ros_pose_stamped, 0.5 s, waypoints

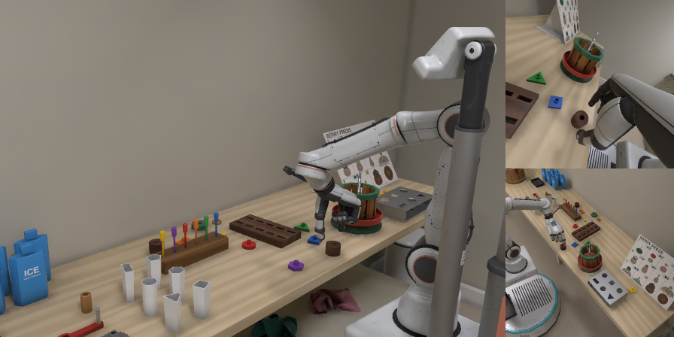R 436 -43 84, 8 -5 -100, -1 -100 5, 44, tips 21 21 176, 22 111 178, 9 62 106, -14 57 94, -31 56 85. Base. Camera -536 1112 734, 73 -62 -29, -64 -77 2
pose: {position: {x: 0.4358, y: -0.0434, z: 0.0841}, orientation: {x: 0.999, y: -0.003, z: 0.038, w: 0.027}}
gripper: {position: 0.0443}
thumb: {thumb_x: 0.0213, thumb_y: 0.0211, thumb_z: 0.1761}
index: {index_x: 0.0215, index_y: 0.1111, index_z: 0.1778}
middle: {middle_x: 0.0090, middle_y: 0.0622, middle_z: 0.1056}
ring: {ring_x: -0.0140, ring_y: 0.0573, ring_z: 0.0939}
little: {little_x: -0.0305, little_y: 0.0555, little_z: 0.0847}
base: {forward: 0.0000, left: 0.0000, turn_left: 0.000}

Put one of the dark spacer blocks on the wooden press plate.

pose: {position: {x: 0.4358, y: -0.0434, z: 0.0657}, orientation: {x: 0.999, y: -0.002, z: 0.038, w: 0.022}}
gripper: {position: 0.0439}
index: {index_x: 0.0217, index_y: 0.1111, index_z: 0.1778}
middle: {middle_x: 0.0090, middle_y: 0.0622, middle_z: 0.1057}
ring: {ring_x: -0.0140, ring_y: 0.0574, ring_z: 0.0939}
little: {little_x: -0.0297, little_y: 0.0556, little_z: 0.0842}
base: {forward: 0.0000, left: 0.0001, turn_left: 0.000}
